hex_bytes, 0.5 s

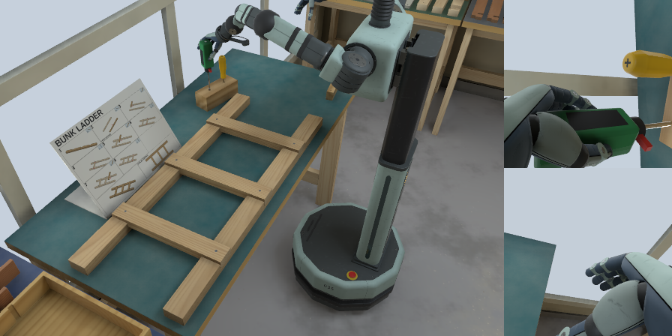R 234 866 2020, -37 89 -28, -61 0 79, 78, tips 12 -6 104, 18 84 105, 3 84 106, -10 85 103. L -177 870 1639, -44 88 -17, 45 5 -89, 36, tips 11 -20 105, 21 -69 106, 3 -68 107, -12 -93 101. Base. Camera 1102, 0 67 74, 100 0 0

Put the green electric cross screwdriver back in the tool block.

80080080080080080008D80080080080080080080080080080080080083D80385E7F68037FFBDD800800800800800800800800800800800800800800800
